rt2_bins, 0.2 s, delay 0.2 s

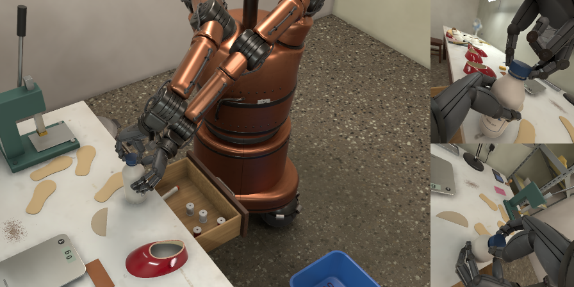R 606 -333 276, 6 -3 -100, -31 -95 1, 25, tips 13 19 104, 19 56 105, 5 57 105, -8 37 46. L 608 -334 204, 37 -87 -33, -92 -39 0, 55, tips 12 -3 106, 17 -71 108, 4 -69 106, -10 -72 102. Camera 1591 -114 1215, -75 0 -67, -2 100 2

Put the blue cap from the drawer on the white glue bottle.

0 128 128 128 128 128 131 105 128 121 127 128 136 128 128 135 128 128 127 130 128 128 128 128 128 128 128 128 128 128 128 128 128 128 128 128 128 128 128
